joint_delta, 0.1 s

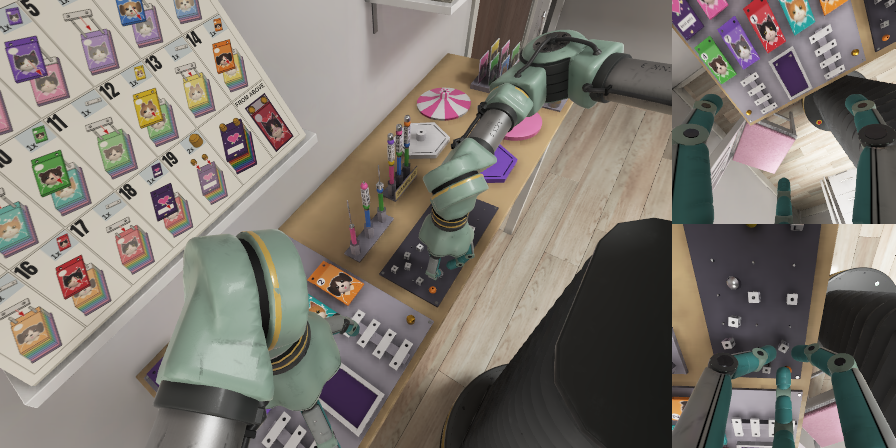R joints 79 26 -99 113 -135 98 86, 413 -78 44, 0 0 -100, -89 46 0, 22, tips 0 -19 146, 16 9 147, -17 9 147. L joints 109 55 -96 118 -114 114 -66, 421 270 257, 0 0 -100, 0 -100 0, 142, tips 0 82 147, 71 -41 147, -71 -41 147. Torso joints 343. Camera 282 303 699, 45 -42 -79, -79 -59 -14

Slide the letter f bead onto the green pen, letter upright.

R497500499497498497499501t500500500i500500500m501500500
